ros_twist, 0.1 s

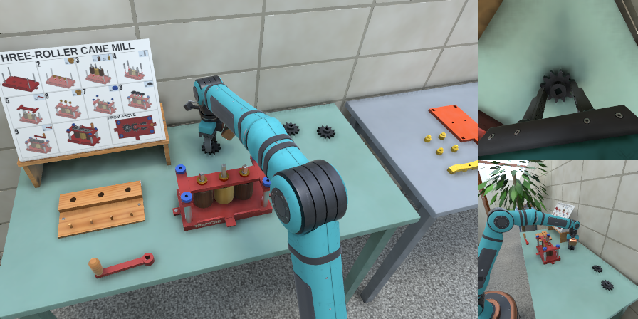R 855 -234 24, 0 0 -100, 58 -82 0, 47. Camera 127 289 869, 51 -47 -72, -65 -76 4

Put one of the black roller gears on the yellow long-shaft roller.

twist: {linear: {x: 0.001, y: 0.000, z: -0.005}, angular: {x: 0.00, y: 0.00, z: 0.00}}
gripper: {position: 0.007}
